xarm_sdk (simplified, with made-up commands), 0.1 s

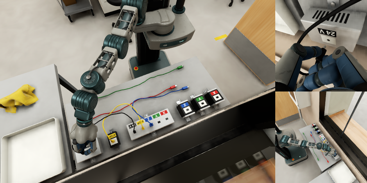R 646 -580 93, 59 -39 -71, 64 76 11, 7, tips 0 -11 158, -17 0 122, 0 15 156, 23 0 94. Base. Camera 692 -316 717, -38 7 -92, 27 96 -4
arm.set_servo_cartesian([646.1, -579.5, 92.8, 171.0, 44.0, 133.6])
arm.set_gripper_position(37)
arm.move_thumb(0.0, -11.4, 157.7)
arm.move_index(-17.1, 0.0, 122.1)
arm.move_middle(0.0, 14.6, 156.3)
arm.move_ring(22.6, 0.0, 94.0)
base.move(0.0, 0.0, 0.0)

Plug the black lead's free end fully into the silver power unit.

arm.set_servo_cartesian([646.1, -579.6, 88.2, 171.0, 44.0, 133.6])
arm.set_gripper_position(0)
arm.move_thumb(0.0, 8.3, 145.8)
arm.move_index(-24.9, 0.0, 107.7)
arm.move_middle(0.0, -9.3, 141.3)
arm.move_ring(23.5, 0.0, 98.1)
